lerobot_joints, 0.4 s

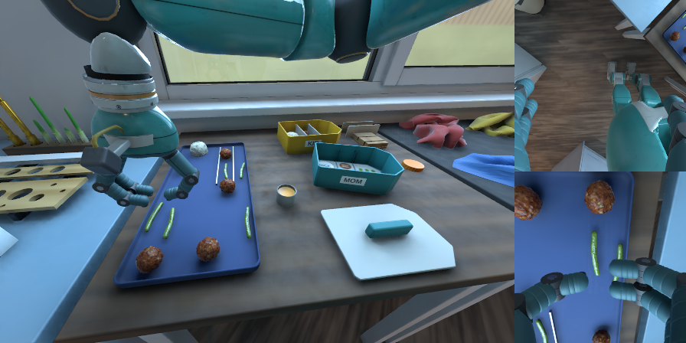R joints 67 45 -61 109 69 -87 20, 422 -94 68, 7 9 -99, 58 81 11, 18, tips 0 -19 129, 12 16 131, -12 16 130. L joints 126 88 -73 121 -50 104 -24, 298 239 424, 0 0 -100, 0 -100 0, 126, tips 0 75 145, 12 -74 147, -12 -74 147. Torso joints 476. Base. Head -46 36. Camera 169 -63 265, 57 -58 -58, -72 -70 0
{"right_j1.pos": 67.2, "right_j2.pos": 45.2, "right_j3.pos": -61.4, "right_j4.pos": 109.4, "right_j5.pos": 68.6, "right_j6.pos": -87.3, "right_j7.pos": 19.7, "right_grip.pos": 14, "right_thumb_x.pos": 0.0, "right_thumb_y.pos": -19.5, "right_thumb_z.pos": 129.1, "right_index_x.pos": 11.5, "right_index_y.pos": 16.0, "right_index_z.pos": 130.7, "right_middle_x.pos": -11.5, "right_middle_y.pos": 15.6, "right_middle_z.pos": 130.3, "left_j1.pos": 126.0, "left_j2.pos": 87.9, "left_j3.pos": -73.2, "left_j4.pos": 121.2, "left_j5.pos": -49.9, "left_j6.pos": 104.0, "left_j7.pos": -23.7, "left_grip.pos": 100, "left_thumb_x.pos": 0.0, "left_thumb_y.pos": 75.1, "left_thumb_z.pos": 145.4, "left_index_x.pos": 11.5, "left_index_y.pos": -74.1, "left_index_z.pos": 146.5, "left_middle_x.pos": -11.5, "left_middle_y.pos": -74.1, "left_middle_z.pos": 146.5, "t1.pos": 476.4, "forward.pos": 0.0, "left.pos": 0.0, "turn_left.pos": 0.0, "pan.pos": -45.8, "tilt.pos": 35.6}

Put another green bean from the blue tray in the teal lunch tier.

{"right_j1.pos": 66.0, "right_j2.pos": 44.6, "right_j3.pos": -62.2, "right_j4.pos": 109.0, "right_j5.pos": 67.0, "right_j6.pos": -86.2, "right_j7.pos": 19.5, "right_grip.pos": 13, "right_thumb_x.pos": 0.0, "right_thumb_y.pos": -17.5, "right_thumb_z.pos": 129.1, "right_index_x.pos": 11.5, "right_index_y.pos": 17.0, "right_index_z.pos": 130.7, "right_middle_x.pos": -11.5, "right_middle_y.pos": 16.6, "right_middle_z.pos": 130.3, "left_j1.pos": 125.9, "left_j2.pos": 87.9, "left_j3.pos": -73.2, "left_j4.pos": 121.2, "left_j5.pos": -49.9, "left_j6.pos": 104.0, "left_j7.pos": -23.7, "left_grip.pos": 100, "left_thumb_x.pos": 0.0, "left_thumb_y.pos": 75.1, "left_thumb_z.pos": 145.4, "left_index_x.pos": 11.5, "left_index_y.pos": -74.1, "left_index_z.pos": 146.5, "left_middle_x.pos": -11.5, "left_middle_y.pos": -74.1, "left_middle_z.pos": 146.5, "t1.pos": 476.4, "forward.pos": -0.2, "left.pos": 0.0, "turn_left.pos": 0.0, "pan.pos": -45.8, "tilt.pos": 35.6}
